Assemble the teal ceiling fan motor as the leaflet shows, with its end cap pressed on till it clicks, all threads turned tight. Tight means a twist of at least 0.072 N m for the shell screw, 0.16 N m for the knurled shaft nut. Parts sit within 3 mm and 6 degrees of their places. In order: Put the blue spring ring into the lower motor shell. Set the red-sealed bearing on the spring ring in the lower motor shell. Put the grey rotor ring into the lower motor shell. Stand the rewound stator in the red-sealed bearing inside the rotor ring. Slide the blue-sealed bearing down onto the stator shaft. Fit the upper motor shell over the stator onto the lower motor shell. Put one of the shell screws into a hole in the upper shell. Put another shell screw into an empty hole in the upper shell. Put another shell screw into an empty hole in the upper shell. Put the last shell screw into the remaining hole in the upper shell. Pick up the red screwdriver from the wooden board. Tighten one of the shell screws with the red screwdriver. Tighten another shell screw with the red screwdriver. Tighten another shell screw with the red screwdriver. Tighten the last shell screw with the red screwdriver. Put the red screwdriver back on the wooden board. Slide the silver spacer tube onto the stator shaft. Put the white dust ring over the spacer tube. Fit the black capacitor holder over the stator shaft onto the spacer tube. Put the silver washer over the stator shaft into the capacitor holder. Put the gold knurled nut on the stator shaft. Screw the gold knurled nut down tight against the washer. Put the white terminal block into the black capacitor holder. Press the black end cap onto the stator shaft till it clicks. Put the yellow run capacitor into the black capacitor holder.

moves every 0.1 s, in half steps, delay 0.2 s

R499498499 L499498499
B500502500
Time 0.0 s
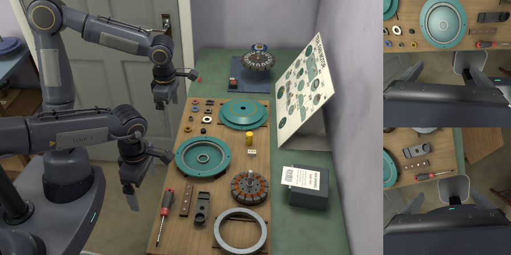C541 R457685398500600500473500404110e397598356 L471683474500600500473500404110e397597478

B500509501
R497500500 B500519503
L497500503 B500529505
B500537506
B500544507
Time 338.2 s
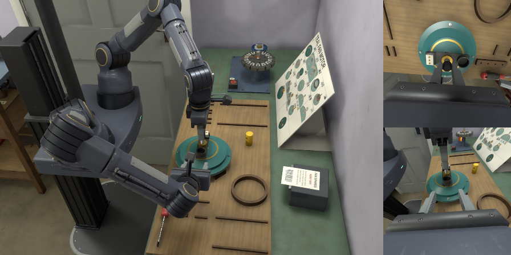C541 R490707440514542590599500485052e421633397 L495709474500600500485500401021e468620541

L499502501
L499506501
L499508501
L499510501
L498510504
L498510504
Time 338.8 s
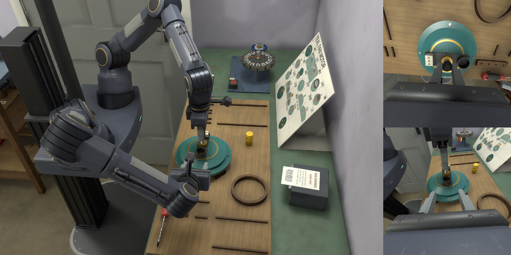C541 R490707440514542590599500485052e421633397 L495711474500600500485500401021e469621541

L497510503
L499510501
L499506501
L497498503
hold
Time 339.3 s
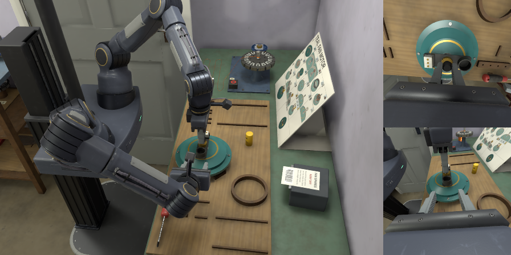C541 R490707440514542590599500485052e421633397 L495713474500600500485500401021e469622540

L499498501
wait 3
L499506501
L499512501
L499520501
L500526503
hold
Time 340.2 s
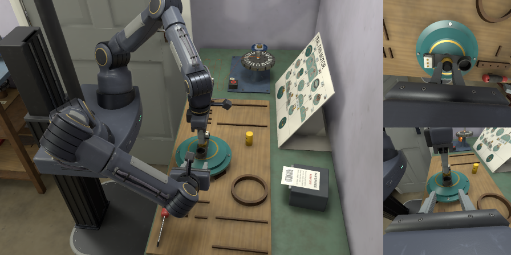C541 R490707440514542590599500485052e421633396 L495713474500600500485500401021e469622540

L497524503
hold
L497520503
L497516503
L497506503
L497496503
L497494503
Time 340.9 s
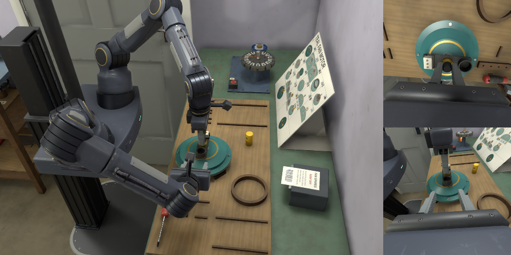C541 R490707440514542590599500485052e421634396 L495714474500600500485500401021e470622540

hold
hold
hold
L497498503
hold
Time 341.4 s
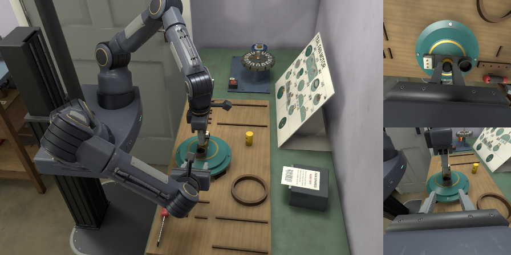C541 R490707440514542590599500485052e421633397 L495714474500600500485500401021e469622540

hold
hold
L499498501500500500500
hold
hold
hold
L497498503500500500510
L497498503500500500508
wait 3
L500484503
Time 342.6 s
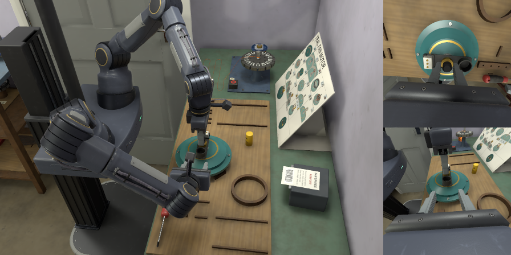C541 R490707440514542590599500485052e421633397 L495714474500600500485500401031e469622540

L503460503500500500515
L521448510
L548454524
L573478536
L585504540
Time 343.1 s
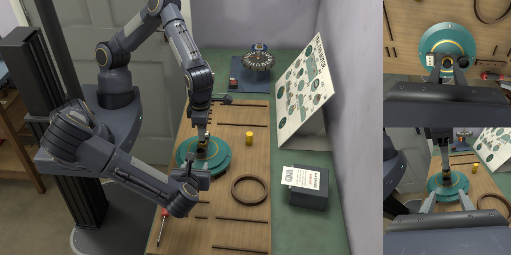C541 R490707440514542590599500485052e421633397 L497708474500600500485500401029e468620542

L590524544
L590526544
L591526543
L588526540
L578532539
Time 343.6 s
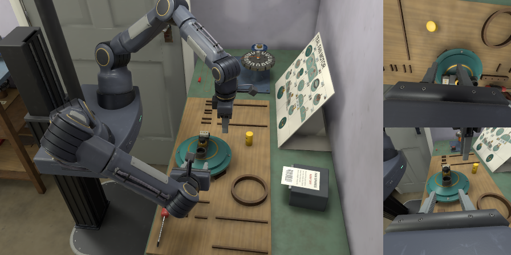C541 R490707440514542590599500485052e421633397 L519709484500600500485500401044e475627545

L567540533
L543544522
L520542512
L504528504
L500512503
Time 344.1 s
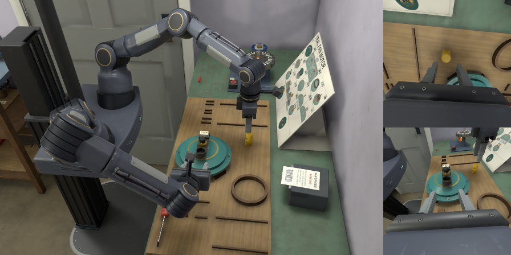C541 R490707440514542590599500485052e421633397 L538718492500600500485500401044e483639545

hold
hold
L497500503
L497516503e507514504
L497532503499498499500
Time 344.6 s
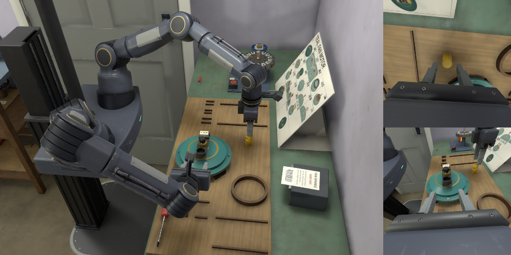C541 R490707440514542590599500485052e421633397 L539722493500600500485500401044e483641544

L496538501
L497530500
L499516501
hold
hold
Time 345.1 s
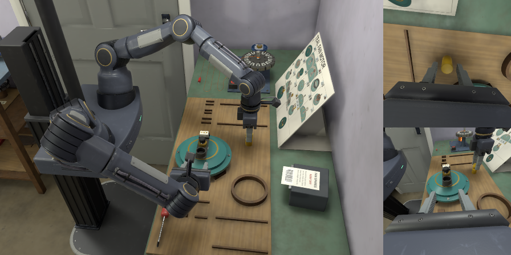C541 R490707440514542590599500485052e421633397 L538730493501600499486500401044e485644545

L497498503500500500460
L497498503500500500460
L499498501500500500460
hold
L499498501500500500468
hold
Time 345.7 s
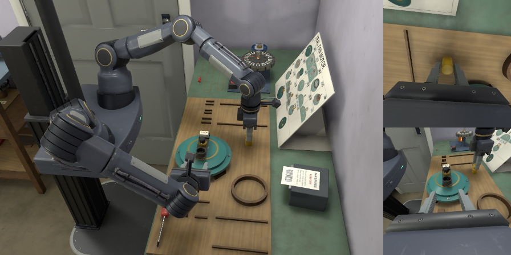C541 R490707440514542590599500485052e421633396 L539730493500600500486500401026e485645545

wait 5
L497472503
L494444500
L485416493
L469406482
L447414468
